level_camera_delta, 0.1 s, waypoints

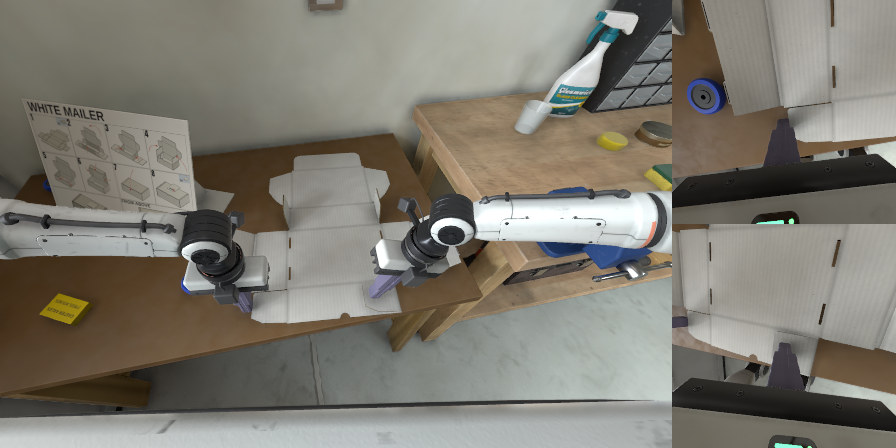R 87 550 232, -32 95 -3, 94 32 9, 0. L -192 560 205, -6 100 -1, 99 6 10, 0. Base. Head -1 53. Camera 572, 0 80 60, 100 0 0

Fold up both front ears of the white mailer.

R499505499500500500500 L517472502501501498501 B500500500 E502500
